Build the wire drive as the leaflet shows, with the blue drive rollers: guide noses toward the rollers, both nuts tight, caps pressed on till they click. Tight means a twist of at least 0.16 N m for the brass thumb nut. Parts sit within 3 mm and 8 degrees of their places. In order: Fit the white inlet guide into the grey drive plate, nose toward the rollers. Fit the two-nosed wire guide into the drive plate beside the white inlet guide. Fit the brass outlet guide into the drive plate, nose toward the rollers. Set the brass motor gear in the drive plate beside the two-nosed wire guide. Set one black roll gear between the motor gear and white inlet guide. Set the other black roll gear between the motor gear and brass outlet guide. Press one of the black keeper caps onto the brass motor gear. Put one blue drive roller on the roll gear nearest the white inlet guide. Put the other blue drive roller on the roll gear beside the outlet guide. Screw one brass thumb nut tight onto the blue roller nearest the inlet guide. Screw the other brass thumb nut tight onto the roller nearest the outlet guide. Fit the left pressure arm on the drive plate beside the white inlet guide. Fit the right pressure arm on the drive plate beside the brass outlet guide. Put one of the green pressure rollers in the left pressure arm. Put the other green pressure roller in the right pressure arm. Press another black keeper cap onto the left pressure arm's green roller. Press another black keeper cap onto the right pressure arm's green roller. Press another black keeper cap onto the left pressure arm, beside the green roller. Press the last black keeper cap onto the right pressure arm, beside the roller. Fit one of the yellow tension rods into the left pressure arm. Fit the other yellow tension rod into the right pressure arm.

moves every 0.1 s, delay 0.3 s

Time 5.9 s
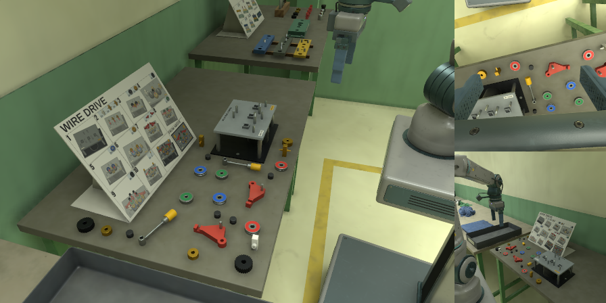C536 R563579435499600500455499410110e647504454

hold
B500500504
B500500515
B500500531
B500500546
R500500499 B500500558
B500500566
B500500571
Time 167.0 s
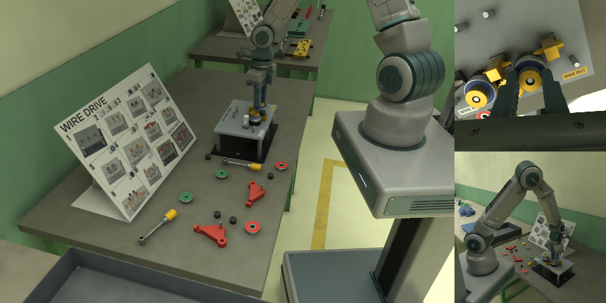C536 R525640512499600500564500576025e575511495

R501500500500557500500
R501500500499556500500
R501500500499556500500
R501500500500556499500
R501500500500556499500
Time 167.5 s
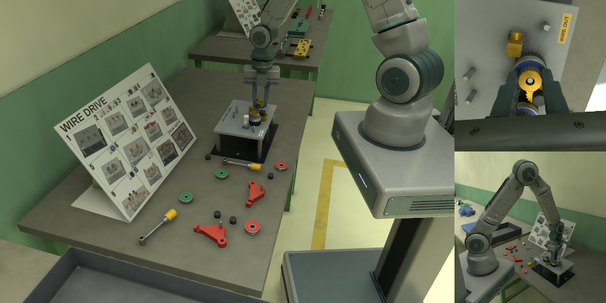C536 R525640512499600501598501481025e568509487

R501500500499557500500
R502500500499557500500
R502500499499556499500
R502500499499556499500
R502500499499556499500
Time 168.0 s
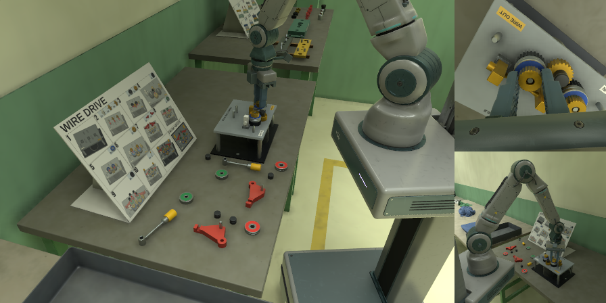C536 R525640512499600501530501405025e562509479

R502500499499556499500
R502500499499556500500
R501500499499556500500
R501500499499556500500
R501500499499556500500
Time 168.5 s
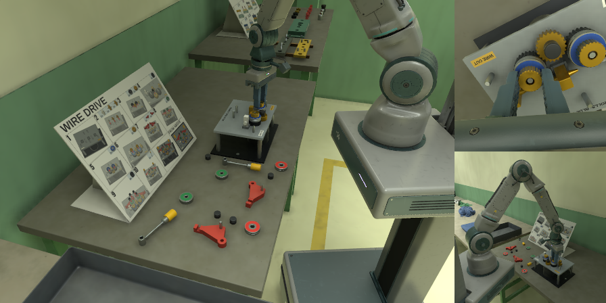C536 R525640512499600501431500428025e555509471

R501500499499556500500
R501500499499556500500
R501500499499557500500
R501500499500557500500e483510481
R501500499500556500500
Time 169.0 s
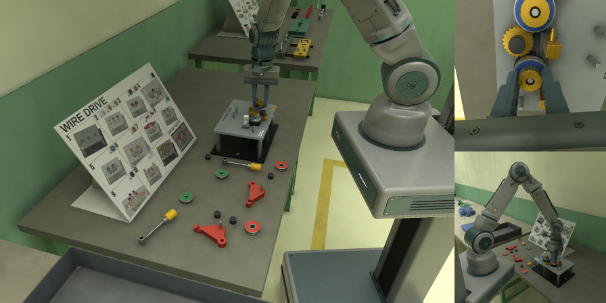C536 R525640512499600500403499526025e547512463

R501500499500556500500
R501500499500556500500
R501500499500556500500
R500500499500556500500
R500500500500552500500
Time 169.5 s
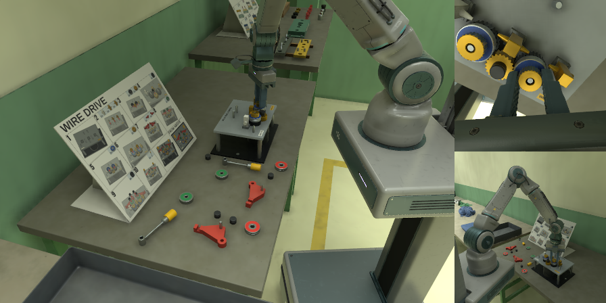C536 R525640512499600500476500597025e539517454

R500500500500533500500
hold
hold
R500500500500500500500
hold
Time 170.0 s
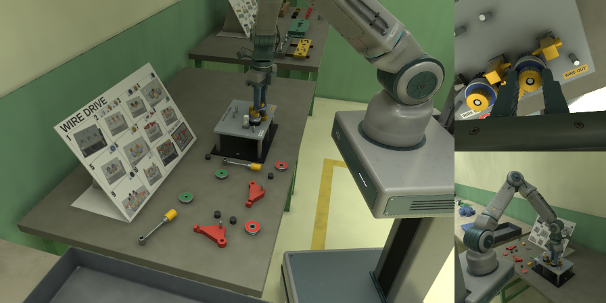C536 R525640512499600501563500578025e532524446

R500500500500500500514
R500500500500500500504
hold
hold
hold
hold
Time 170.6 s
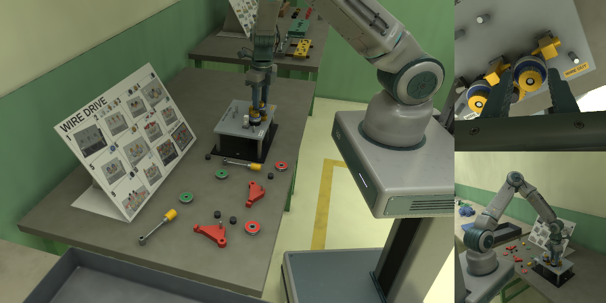C536 R525640512499600501564500577036e532524446

hold
R501493500500493500500
R501487500500483500500
R500489499500466500500
R500496500500451499500
R500500501500444499500
R500500500500442500500
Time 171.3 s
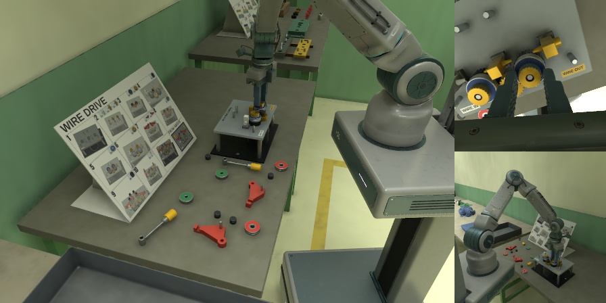C536 R525638512499600501554500584029e534522446

R500500500500442500500
R500500500500442500500e514490515
R500500500500442500500
R501500500500442500500
R500499500500442500500
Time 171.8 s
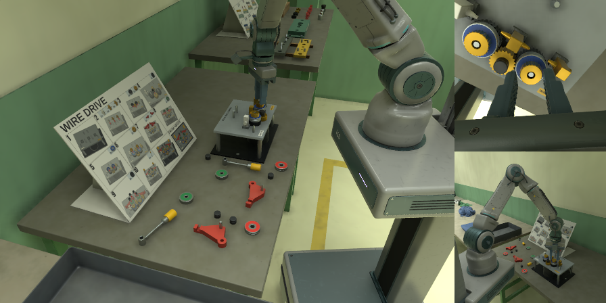C536 R525637512499600501457499590029e543514454

R500500500500442500500
R500500500500442500500
R500500500500442500500
R500500500500442500500
R500500500500442500500
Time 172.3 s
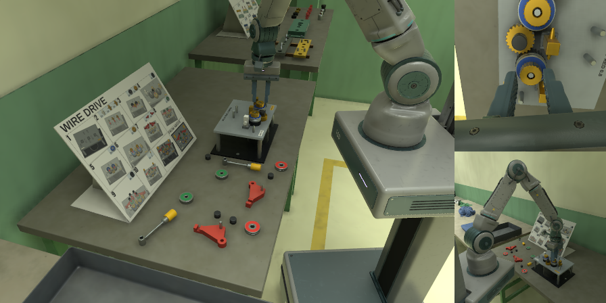C536 R525637512499600501400499502029e551510463

R500499500500442500500
R500500500500442500500
R500500500501442500500
R500500500501442500500
R500500500500442500500
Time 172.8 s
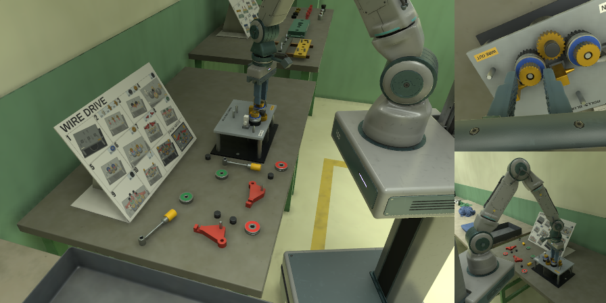C536 R525637512499600500454500411029e558507472

R500500500500442500500
R500500500500442500500
R501500500500442500500
R501500500500443500500e511501512
R500500500500443500500
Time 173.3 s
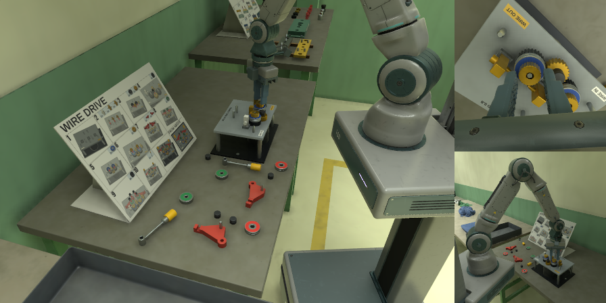C536 R525637512499600501567501426029e567507481

R499500499500442501500
R500500500500442501500
R501500500501442500500
R500501500501445500500
R500507500500460500500
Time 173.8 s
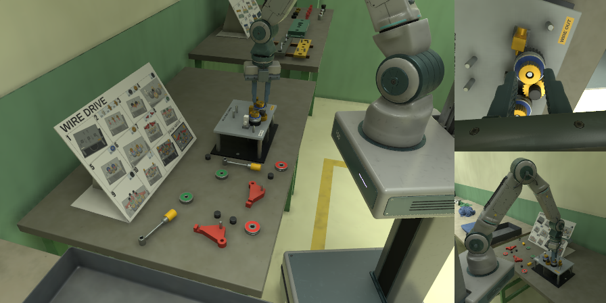C536 R525637512499600500599501515029e572508487

R500512500500477500500e503510517
R499509500500490501500
hold
R500500499500500500500
hold
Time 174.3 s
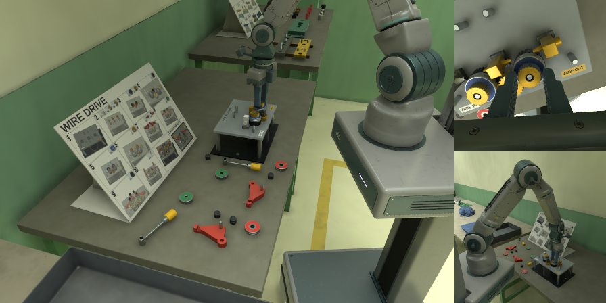C536 R526640512499600501555500584029e576511496

R500500500500500500471
hold
R500500500
hold
hold
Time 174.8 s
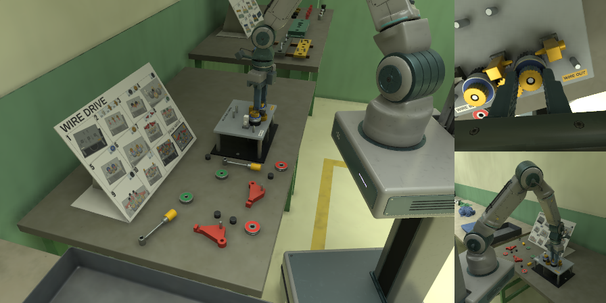C536 R525640512499600501553500585025e577512497

hold
R500500500500523500500
R500500500500546500500
R500500500499554500500
R501500500499554500500
R501500500499554500500
R501500500499554500500
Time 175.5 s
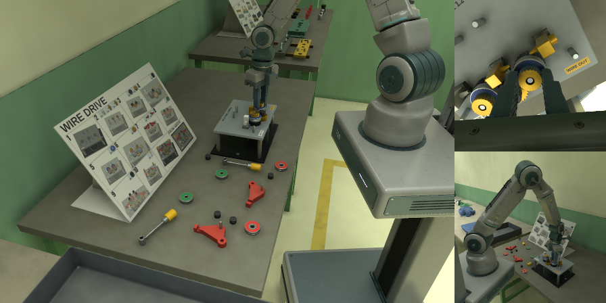C536 R525640512499600501578500563025e574511494

R501500500499554500500
R501500500499554499500
R501500500500554499500
R502500500500554499500
R502500500499554500500
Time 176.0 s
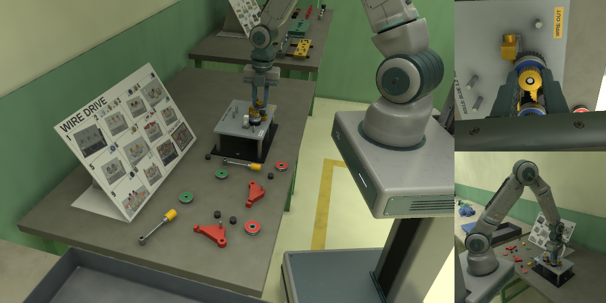C536 R525640512498600500594502466025e568509486

R502500500499555500500
R502501499499555499500
R502501499499554499500
R502501499499554499500
R502501499498554499500
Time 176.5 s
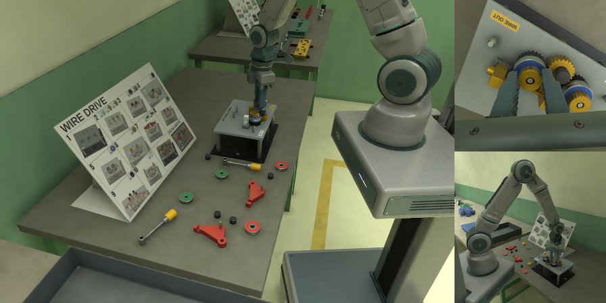C536 R525640512498600501519501402025e561509479

R502501499498554500500
R502500498499554500500
R502500498499554500500
R502500498499554500500
R502500498499554500500
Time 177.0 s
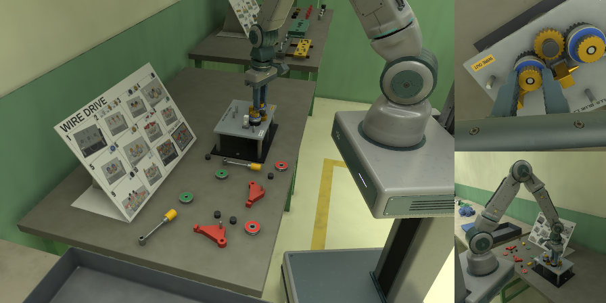C536 R525640513499600501419500441025e553510469

R501500498499554500500
R501500498499554500500
R501500498499554501500
R501500498499554501500e485510482
R501500498500551500500
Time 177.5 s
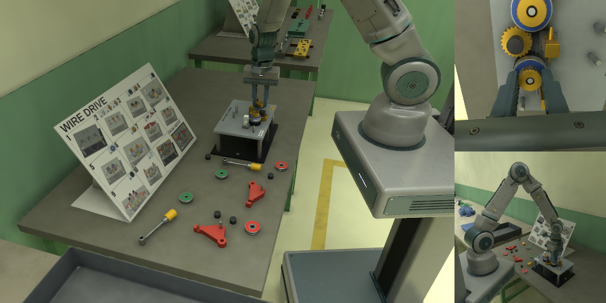C536 R525641513499600501404499529025e547512463

R500500499500537500500
R500500499500521500500
R500500499500514500500
R500500499500513500500
R500500499500513500500
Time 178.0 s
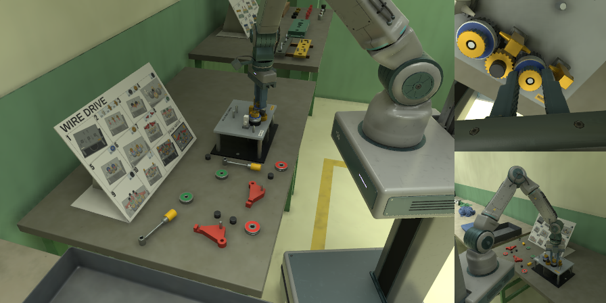C536 R525641512499600501465499594025e540517454

R500500499500513500500
R500500499500513500500
R500500499500513500500
R500500499500513500500
R500500499500513500500
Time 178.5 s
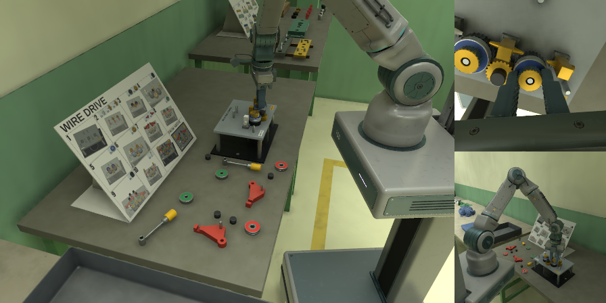C536 R525641512499600501493499600025e537519452

R500500499500510500500
R500500499500506500500
R500500499500505500500
R500500499500505500500
R500500500500500500500
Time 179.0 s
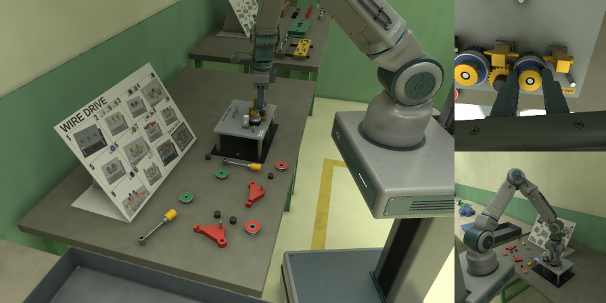C536 R525641512499600501513499599025e536520450

hold
hold
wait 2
R500500500500499500515
R500500500500499500504
hold
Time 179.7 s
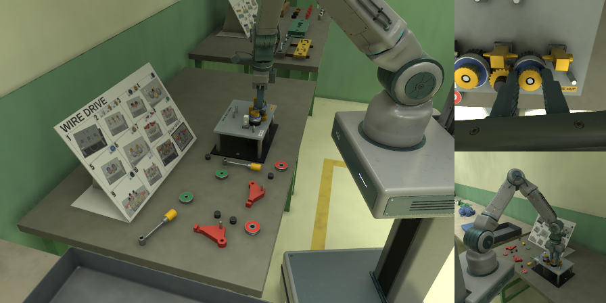C536 R525641512499600501517499599025e536521450

hold
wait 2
R500487499500498500500
R499475495500494500500
R497474477500483500500
R494480458500472500500
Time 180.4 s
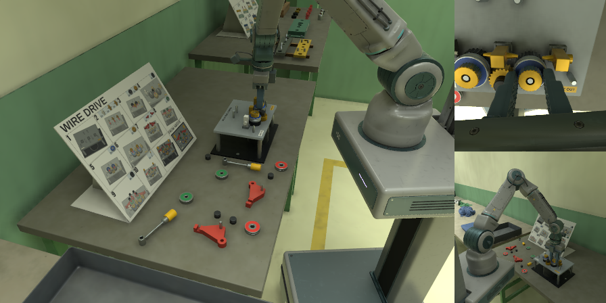C536 R525641512499600501516499599029e536521450

R493490447500463500500
R493500444500458499500
R493506446500456499500
R493509448500456500500
R494512450499456500500
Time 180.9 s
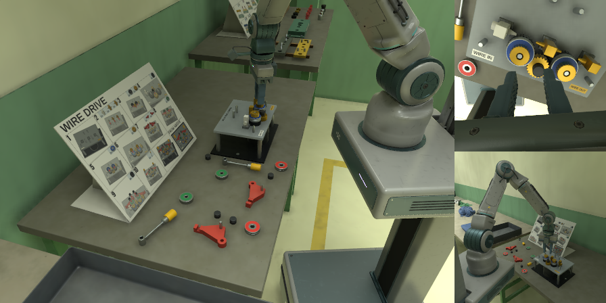C536 R523630496498600501476499597029e548509439

R494515451499456499500
R493518451500456499500
R493522451500456500500
R494528452499458500500
R495533457499462499500
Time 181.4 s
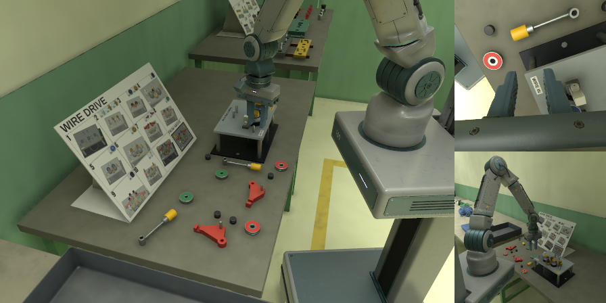C536 R518637465499600500408499539029e555505432

R496533470499471500500
R498528484499481500500
R500516494499491500500
hold
hold
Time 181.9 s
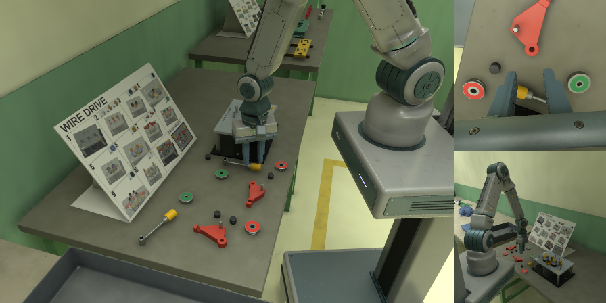C536 R515651444500600500403500475029e546512430

hold
R499510501500501500507
R500521500
R500527500
R500526500
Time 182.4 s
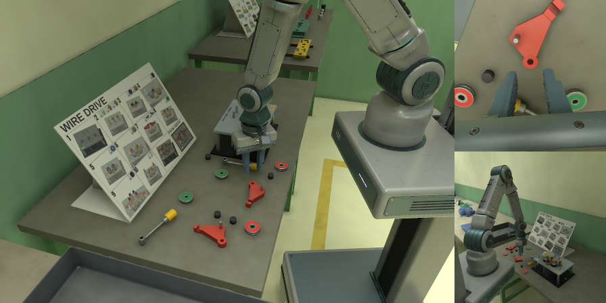C536 R515656443500600500405500468029e543514431

R501521500
R500515500
R500507500
hold
hold
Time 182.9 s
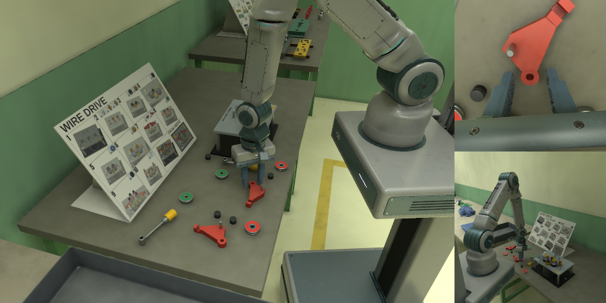C536 R515668443500600500405500468036e533524436

hold
R500500500500500500464
hold
R500500500
hold
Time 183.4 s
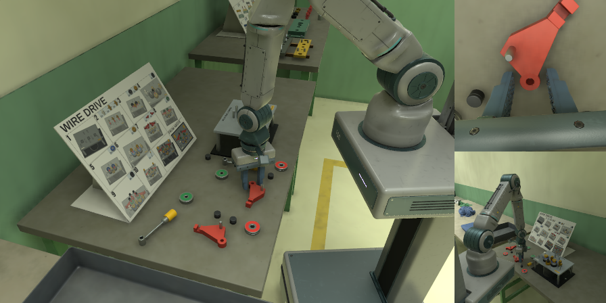C536 R515670443500600500405500468036e531525438

hold
hold
R499486501
R499470503500499500500
R498456512500498500500
R496449522500498500500
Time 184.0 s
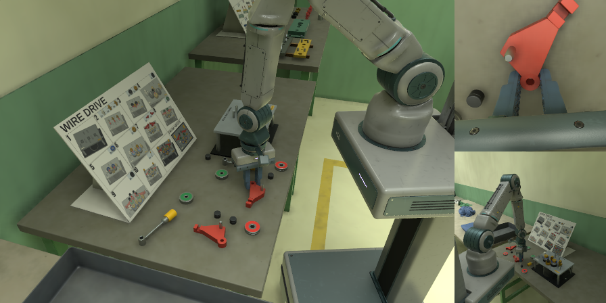C536 R515669443500600500405500468021e531525438

R493451533500497500500
R491457542501497500500
R489464549501497499500
R489469552500496499500
R489475555500496500500
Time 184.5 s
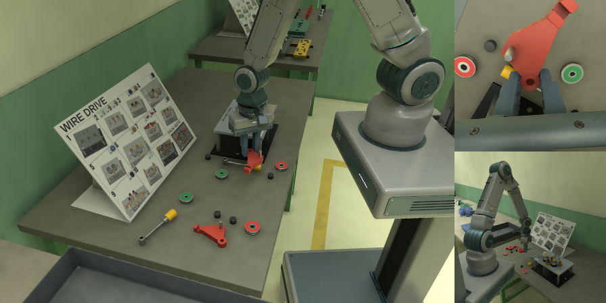C536 R513645454499600500407499464021e548510435

R488479557500496500500
R487485558500497500500
R487493558500497500500
R489505554500497500500
R491517544
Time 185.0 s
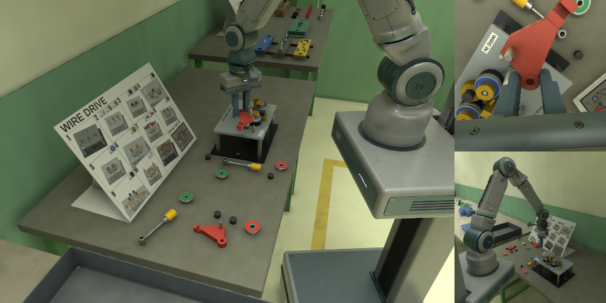C536 R507630484500600500409500458021e553506446

R494524525501499501500
R498523508501499501500
R501513499
R501504499
hold
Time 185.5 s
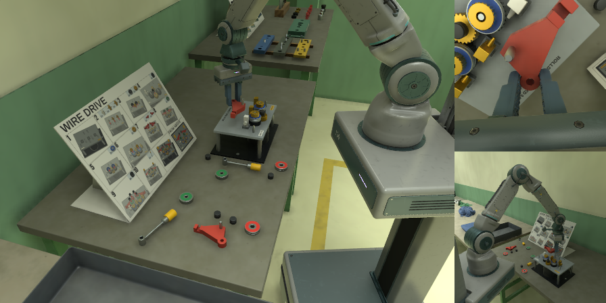C536 R503637506500600501411500454021e544514460

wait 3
R500501499
R500502498
R500504499
R500504500
R500504501
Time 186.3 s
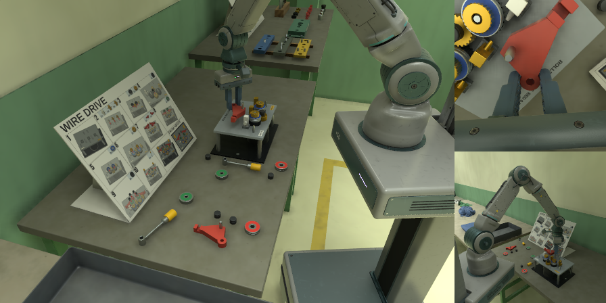C536 R503639506500600501411500454021e542516461

R500504500
R500505500
R500505500
R500505500
R500504500
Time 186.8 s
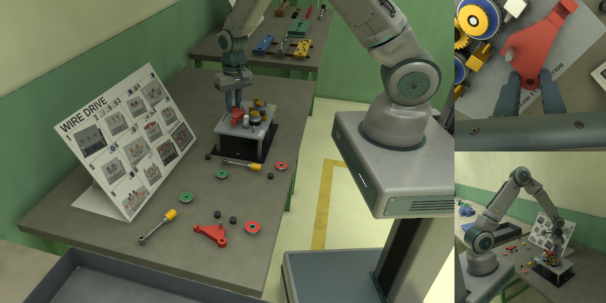C536 R503642506500600501411500454021e541517462

R500504500
R500504500
R500505500
R500505500
R500505500
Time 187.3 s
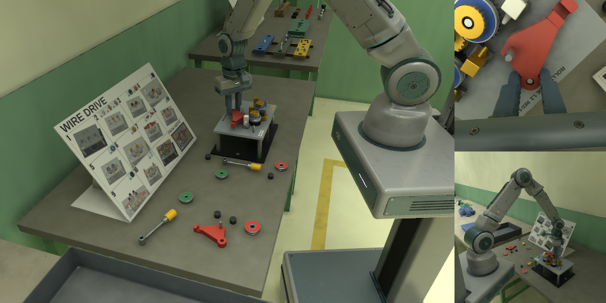C536 R503644506500600501411500454021e540519463

R500504500
R500503500
hold
hold
R500500500
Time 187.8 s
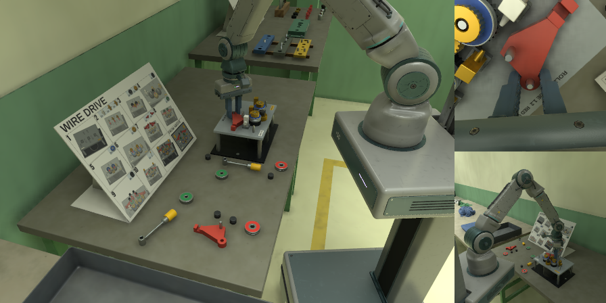C536 R503647506500600501411500454021e539520464

hold
hold
hold
R500500500500500500514
R500500500500500500506
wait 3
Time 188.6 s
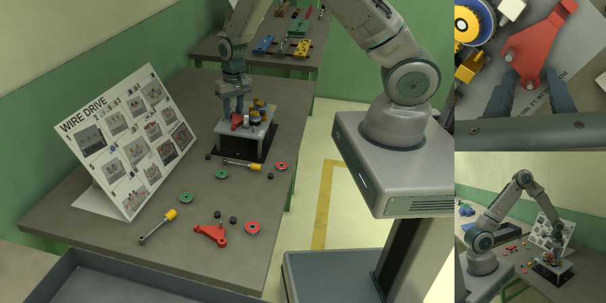C536 R503647506500600501411500454035e539520464

hold
R500488500
R500475499
R499467493
R496467484
R492477465
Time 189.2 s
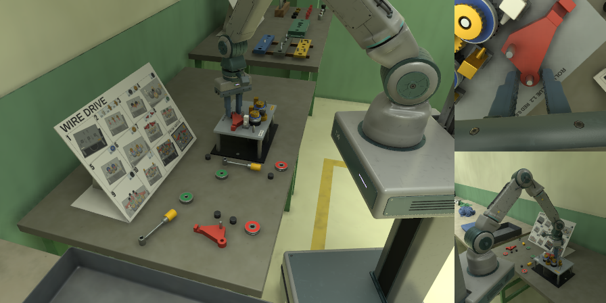C536 R502644506500600501411500454027e540519463

R490490447
R490499439
R491503439500501500500
R493506439
R493507438
